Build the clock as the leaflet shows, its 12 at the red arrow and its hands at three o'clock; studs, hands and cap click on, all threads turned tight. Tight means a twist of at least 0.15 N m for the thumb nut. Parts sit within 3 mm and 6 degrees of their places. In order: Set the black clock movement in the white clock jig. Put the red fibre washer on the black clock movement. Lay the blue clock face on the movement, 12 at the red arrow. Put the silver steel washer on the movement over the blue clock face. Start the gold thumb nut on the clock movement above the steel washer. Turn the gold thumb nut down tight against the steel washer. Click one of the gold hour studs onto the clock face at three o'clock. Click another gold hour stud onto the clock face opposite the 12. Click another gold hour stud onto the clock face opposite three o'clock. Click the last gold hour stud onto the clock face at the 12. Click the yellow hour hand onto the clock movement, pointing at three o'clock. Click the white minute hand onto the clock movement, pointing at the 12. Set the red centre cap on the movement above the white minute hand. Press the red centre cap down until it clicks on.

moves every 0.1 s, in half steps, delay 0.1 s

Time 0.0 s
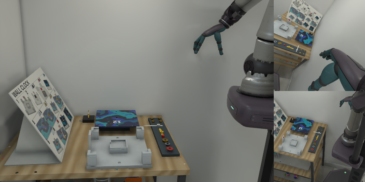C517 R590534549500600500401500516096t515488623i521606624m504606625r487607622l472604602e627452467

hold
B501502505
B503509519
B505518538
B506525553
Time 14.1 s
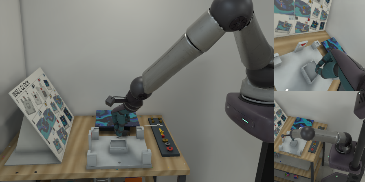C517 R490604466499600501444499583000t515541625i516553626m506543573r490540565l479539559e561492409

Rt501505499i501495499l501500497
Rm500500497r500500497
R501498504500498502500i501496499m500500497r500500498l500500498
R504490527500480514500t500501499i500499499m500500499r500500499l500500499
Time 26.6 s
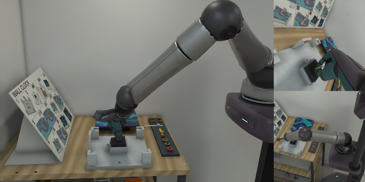C517 R489608467514598516448493585000t515537624i516555625m507544566r490542558l479541553e556498409

Ri501494498
hold
Rt501506499
hold
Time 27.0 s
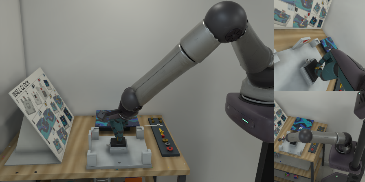C517 R490609467510598516448491585000t515537624i516556625m506544567r490542560l478540554e558498407

hold
Rt500503499i500497499
Rt500500499i500499500
Rt500498500i500502500
Rt501496500i500504500
Rt500489500i499511500m500500502r500499502l500500501
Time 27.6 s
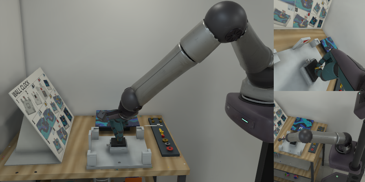C517 R490609467509598516448491585000t515536624i516557626m506544567r490542560l478540554e558498407

Rt500484500i499516500m500499503r500498503l500500502
Rt500488500m500498504r500498503l500500503
Rm500499504r500499503
Rt501497500m500501504
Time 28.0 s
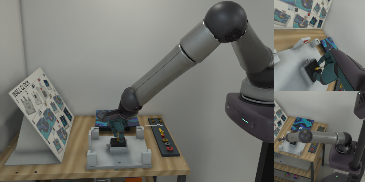C517 R490609467509598516448491585019t515523624i515571626m506543570r490540562l478540556e558498407

Rr500500502l500500502
Rt500498500m500501502
Rt500498500r500501502
Rl501499501
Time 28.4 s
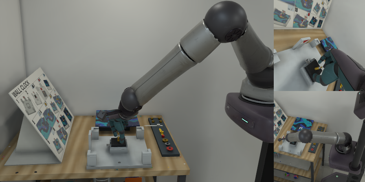C517 R490609467509598516448491585023t515520624i515573625m506543574r490540566l478540559e558498407

hold
R502480502
R502446502
R502432502t500500501
R503446505t500501500
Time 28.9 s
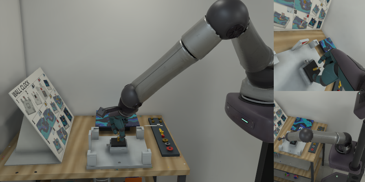C517 R490605467509598516448491585024t515519624i515573625m506543574r490540566l479539559e559496408

R503474505
hold
hold
hold
Rt500497501i500505501m500500504
